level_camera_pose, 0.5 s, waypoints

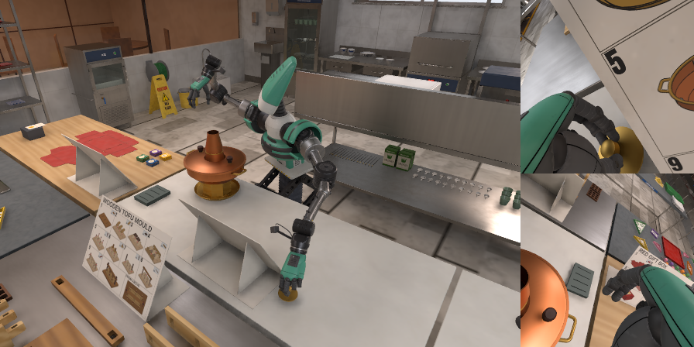R -309 537 1721, -1 100 0, -75 -1 -66, 73, tips 15 3 124, 24 91 126, 7 90 126, -10 40 66, -21 39 59. L 91 931 858, 0 100 0, 40 0 91, 14, tips 16 -31 124, 24 -58 125, 7 -62 126, -10 -40 61, -21 -40 55. Base. Camera 981, 0 48 88, 100 0 0
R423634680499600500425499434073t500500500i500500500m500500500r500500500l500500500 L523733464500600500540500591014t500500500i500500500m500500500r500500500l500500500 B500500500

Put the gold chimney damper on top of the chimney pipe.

Ri500501500 L528707468500600500541500591000t501486496i499505498m499508497r500499497l500499497
